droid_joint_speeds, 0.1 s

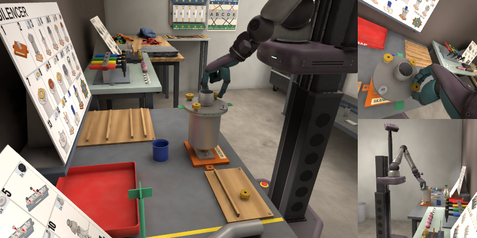R joints -86 46 -49 135 -67 3 145, 368 135 196, 0 1 -100, 88 -47 0, 18, tips 13 29 124, 24 62 125, 7 63 125, -10 42 57, -22 41 51. Torso joints 783. Base. Camera 601 894 469, -14 -90 -42, -99 14 2

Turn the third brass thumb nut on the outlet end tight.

[0.44, -0.21, 0.57, -0.19, 0.68, 0.71, -0.26, 0.97, 0.001, 0.040, -0.030, -0.001, -0.020, -0.020, -0.001, -0.012, -0.010, 0.000, 0.000, 0.000, 0.000, 0.000, 0.000, -0.001, 0.000, 0.000, 0.00]
